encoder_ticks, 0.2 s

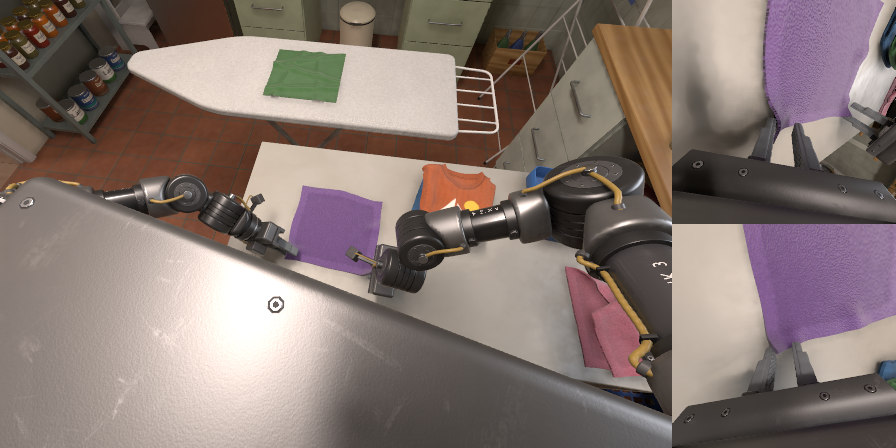R joints 69 -1 -126 104 -48 -44 -93, 346 11 807, 22 21 -95, 95 16 26, 24. L joints 9 56 -49 110 -44 -11 111, 317 235 810, 10 -61 -79, 4 -79 62, 24. Torso joints 855. Base. Camera 108 22 1529, 41 16 -90, 36 -93 0
2834,2036,616,3235,1500,1550,986,24,2151,2680,1495,3299,1548,1920,3315,24,855,0,0,2048

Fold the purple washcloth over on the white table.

2837,2040,615,3267,1481,1532,1013,24,2136,2714,1505,3315,1555,1941,3315,24,855,0,0,2048
